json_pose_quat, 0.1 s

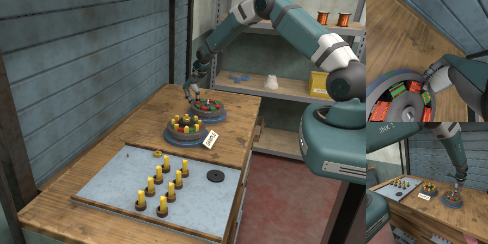R 573 -346 41, -31 5 -95, 87 -38 -31, 8, tips 15 30 125, 21 54 124, 3 54 124. Base. Camera 270 846 571, 25 -85 -46, -95 -30 3
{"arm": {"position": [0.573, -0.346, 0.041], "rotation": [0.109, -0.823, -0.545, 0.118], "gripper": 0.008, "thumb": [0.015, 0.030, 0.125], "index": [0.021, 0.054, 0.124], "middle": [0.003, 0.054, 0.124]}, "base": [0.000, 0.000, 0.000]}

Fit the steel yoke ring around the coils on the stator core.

{"arm": {"position": [0.573, -0.347, 0.040], "rotation": [0.114, -0.821, -0.546, 0.121], "gripper": 0.009, "thumb": [0.015, 0.028, 0.125], "index": [0.021, 0.056, 0.124], "middle": [0.003, 0.056, 0.124]}}
